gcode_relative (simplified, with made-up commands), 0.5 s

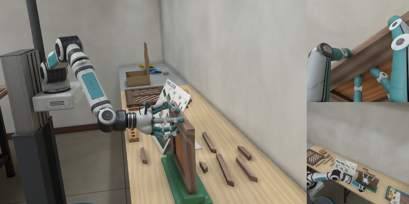R 646 -535 246, 99 11 -13, -13 -1 -99, 56, tips 0 -37 145, 93 -36 142, 19 29 146, -20 29 146, -90 -35 144. Base. Camera 582 -1665 644, -1 96 -27, 100 -1 -8

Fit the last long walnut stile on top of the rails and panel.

G91 G1 X-0.1 Y0.0 Z-11.2 A0.0 B0.0 C0.0 S55.7
M100 (middle) 0.1 1.5 -0.5
M100 (ring) -0.5 2.0 0.2
